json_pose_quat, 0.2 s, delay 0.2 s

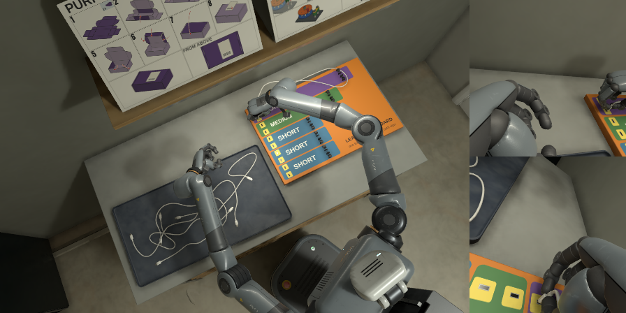R 696 -339 34, 1 1 -100, 70 71 1, 0, tips 17 35 107, 24 52 109, 6 44 68, -13 41 61. L 693 -87 117, -40 -65 -64, -90 39 17, 9, tips 17 -29 108, 26 -65 109, 6 -44 75, -13 -40 67. Base. Camera 325 153 1508, 22 -19 -96, -78 -62 -5
{"right": {"position": [0.696, -0.339, 0.034], "rotation": [0.000, 0.379, 0.925, 0.006], "gripper": 0.000, "thumb": [0.017, 0.035, 0.107], "index": [0.024, 0.052, 0.109], "middle": [0.006, 0.044, 0.068], "ring": [-0.013, 0.041, 0.061]}, "left": {"position": [0.693, -0.087, 0.117], "rotation": [0.390, 0.527, -0.738, 0.161], "gripper": 0.009, "thumb": [0.017, -0.029, 0.108], "index": [0.026, -0.065, 0.109], "middle": [0.006, -0.044, 0.075], "ring": [-0.013, -0.040, 0.067]}, "base": [0.000, 0.000, 0.000]}

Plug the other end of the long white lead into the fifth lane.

{"right": {"position": [0.698, -0.342, 0.033], "thumb": [0.020, 0.052, 0.098], "index": [0.023, 0.036, 0.098], "middle": [0.006, 0.044, 0.065], "ring": [-0.013, 0.041, 0.058]}, "left": {"gripper": 0.010, "index": [0.026, -0.066, 0.109], "ring": [-0.013, -0.040, 0.066]}}
